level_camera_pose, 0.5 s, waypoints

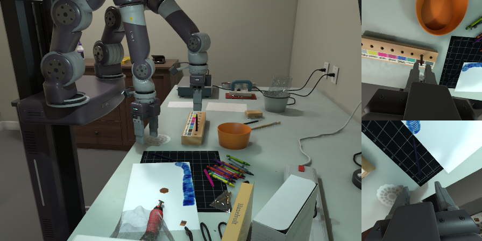R -115 376 890, 0 100 0, -53 0 -85, 60. L 58 311 1007, 0 100 1, -13 1 -99, 16. Base. Camera 442, 0 34 94, 100 1 0
R471594472500600500447500415060 L515578502500600501487501401016 B500500500

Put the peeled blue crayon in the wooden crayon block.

R474602471500600500446500416030
